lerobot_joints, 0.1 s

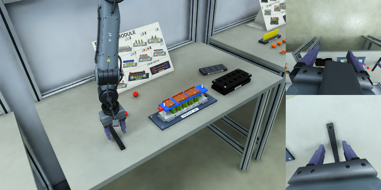R joints -17 80 -62 72 -11 8 -104, 74 -659 38, 0 0 -100, 13 -99 0, 58. L joints 115 -8 -125 114 -46 9 -152, 319 -39 328, 0 0 -100, 0 -100 0, 94. Torso joints 689. Base. Camera 794 -750 747, -77 24 -59, 35 93 -8
{"right_j1.pos": -17.1, "right_j2.pos": 80.0, "right_j3.pos": -61.7, "right_j4.pos": 72.4, "right_j5.pos": -11.0, "right_j6.pos": 7.8, "right_j7.pos": -103.8, "right_grip.pos": 62, "left_j1.pos": 114.9, "left_j2.pos": -8.1, "left_j3.pos": -125.2, "left_j4.pos": 114.1, "left_j5.pos": -45.6, "left_j6.pos": 8.5, "left_j7.pos": -152.4, "left_grip.pos": 100, "t1.pos": 689.1, "forward.pos": 0.0, "left.pos": 0.0, "turn_left.pos": 0.0}

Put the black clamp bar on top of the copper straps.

{"right_j1.pos": -17.7, "right_j2.pos": 80.0, "right_j3.pos": -61.9, "right_j4.pos": 72.3, "right_j5.pos": -10.1, "right_j6.pos": 8.0, "right_j7.pos": -103.6, "right_grip.pos": 62, "left_j1.pos": 114.9, "left_j2.pos": -8.1, "left_j3.pos": -125.2, "left_j4.pos": 114.1, "left_j5.pos": -45.6, "left_j6.pos": 8.5, "left_j7.pos": -152.3, "left_grip.pos": 100, "t1.pos": 689.1, "forward.pos": 0.0, "left.pos": -0.1, "turn_left.pos": 0.0}
